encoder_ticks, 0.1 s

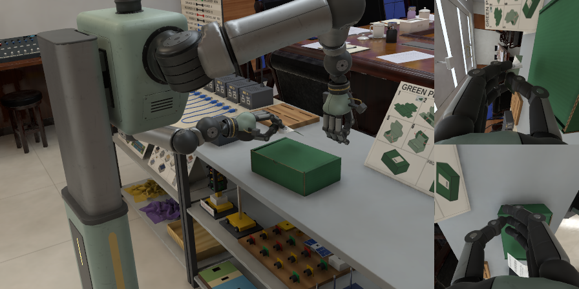R joints 110 29 -125 94 -61 10 -30, 591 -187 170, 10 1 -99, -99 -7 -10, 0, tips 0 -9 145, 23 2 146, 0 6 147, -23 3 146. L joints 11 21 -78 118 70 -25 -1, 501 4 181, 98 -17 -13, -14 -2 -99, 0, tips 0 8 143, 23 0 144, 0 -5 147, -23 1 144. Torso joints 784. Base. Camera -419 -1166 738, 47 79 -38, 84 -53 -7
3296,2377,628,3119,1358,2164,1709,0,0,-9,145,23,2,146,0,6,147,-23,3,146,2177,2289,1163,3391,2848,1761,2033,0,0,8,143,23,0,144,0,-5,147,-23,1,144,784,0,0,2048

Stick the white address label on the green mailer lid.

3295,2377,628,3120,1358,2163,1709,1,0,-6,144,23,2,146,0,3,146,-23,2,145,2156,2194,1184,3312,2824,1787,2012,0,0,0,140,23,1,144,0,7,141,-23,1,144,785,0,0,2048
